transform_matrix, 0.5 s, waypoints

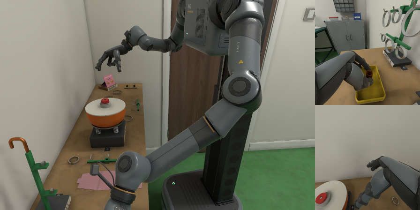R 496 -175 294, 32 48 -82, 83 -56 0, 96, tips 17 -13 122, 29 106 123, 6 107 125, -13 40 66. L 593 527 44, 57 -1 -82, -2 -100 -1, 7, tips 16 -30 123, 25 -61 124, 6 -45 63, -14 -42 56. Base. Camera 505 837 579, -22 -87 -44, -97 25 0
right matrix: 0.455 0.831 0.319 0.496 0.676 -0.556 0.483 -0.175 0.579 -0.004 -0.815 0.294; gripper: 0.096; thumb: 0.017 -0.013 0.122; index: 0.029 0.106 0.123; middle: 0.006 0.107 0.125; ring: -0.013 0.040 0.066
left matrix: 0.824 -0.018 0.566 0.593 -0.018 -1.000 -0.006 0.527 0.566 -0.006 -0.824 0.044; gripper: 0.007; thumb: 0.016 -0.030 0.123; index: 0.025 -0.061 0.124; middle: 0.006 -0.045 0.063; ring: -0.014 -0.042 0.056
base: 0.000 0.000 0.000

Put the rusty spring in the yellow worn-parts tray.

right matrix: 0.455 0.831 0.320 0.495 0.676 -0.556 0.484 -0.176 0.580 -0.004 -0.815 0.294; thumb: 0.017 -0.012 0.122
left matrix: 0.823 -0.014 0.568 0.592 -0.015 -1.000 -0.002 0.528 0.568 -0.007 -0.823 0.032; gripper: 0.000; thumb: 0.019 -0.038 0.121; index: 0.024 -0.053 0.122; ring: -0.013 -0.043 0.056
